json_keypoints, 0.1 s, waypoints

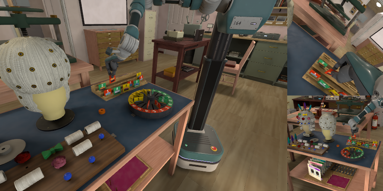R 250 -659 123, -4 -10 -99, -51 -85 10, 0, tips 15 39 124, 17 52 126, 6 44 70, -9 40 62, -21 39 56. Base. Camera 943 -396 414, -86 -9 -50, -13 99 4
{"arm": {"points": [254.7, -646.7, 242.3, 255.5, -650.0, 122.0, 245.2, -667.0, 124.0], "thumb": [15.1, 38.9, 123.6], "index": [16.9, 51.7, 125.6], "middle": [6.1, 43.7, 69.8], "ring": [-9.5, 40.4, 61.5], "little": [-20.6, 39.4, 55.5]}, "base": [0.0, 0.0, 0.000]}

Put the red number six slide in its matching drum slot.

{"arm": {"points": [281.5, -604.5, 270.0, 284.3, -609.2, 149.7, 272.6, -625.2, 151.7], "thumb": [16.1, 48.4, 120.4], "index": [18.5, 40.7, 121.3], "middle": [6.1, 43.7, 66.9], "ring": [-10.0, 40.4, 58.6], "little": [-20.1, 39.9, 54.4]}, "base": [0.3, 0.3, 0.000]}
